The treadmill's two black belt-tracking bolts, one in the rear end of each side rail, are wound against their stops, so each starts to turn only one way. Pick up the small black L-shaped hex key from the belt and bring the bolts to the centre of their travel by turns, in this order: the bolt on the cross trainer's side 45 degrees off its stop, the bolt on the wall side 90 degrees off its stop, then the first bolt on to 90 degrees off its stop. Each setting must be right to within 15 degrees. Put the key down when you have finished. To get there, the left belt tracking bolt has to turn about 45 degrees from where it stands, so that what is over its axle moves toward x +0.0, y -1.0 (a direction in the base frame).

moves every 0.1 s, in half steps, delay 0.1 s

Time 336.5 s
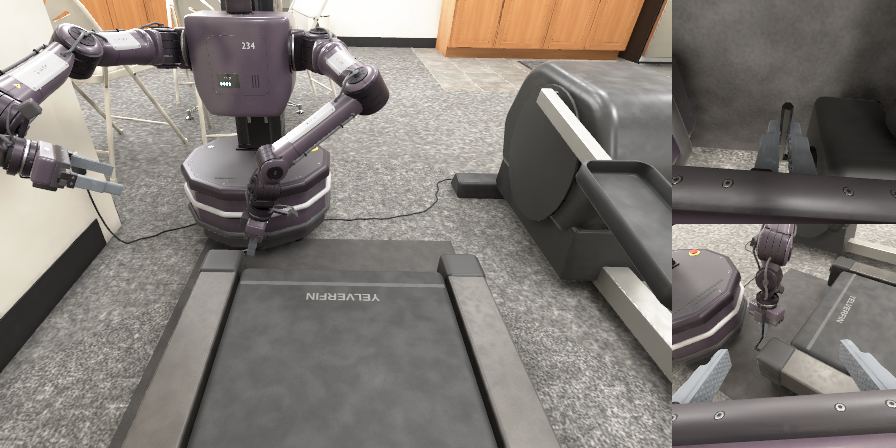C534 R396592419573552544555492417110e358548481 L445676469470595501498500400007e523568483

L498536499499498527500
L497532498499498520500
L498526499501498508500
hold
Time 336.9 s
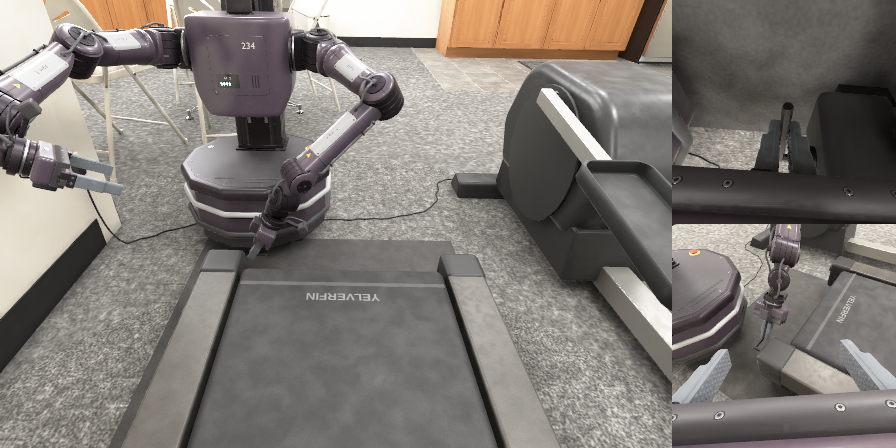C534 R396592419573552544555492417110e358548481 L444679469451587500498500400007e532573489

hold
L498512499500498497500
L500502500499498494514
L500502500499500494500
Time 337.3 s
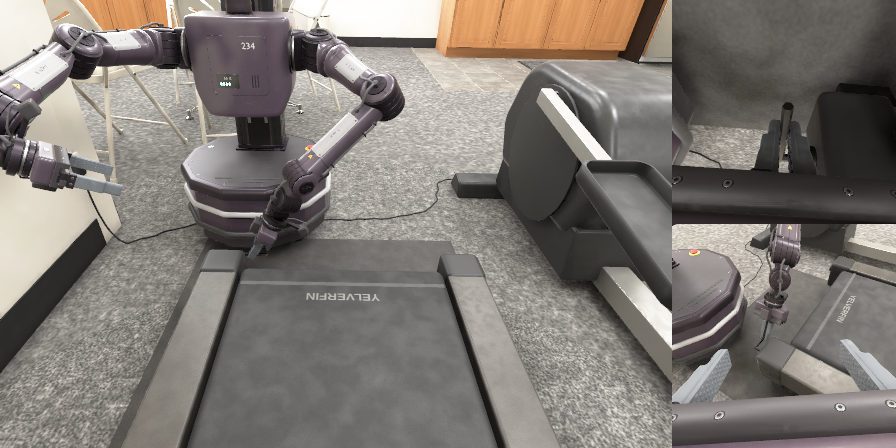C534 R396593419573552544555492417110e357548481 L444679469450587500499500400007e533573489

L500502500
hold
hold
hold
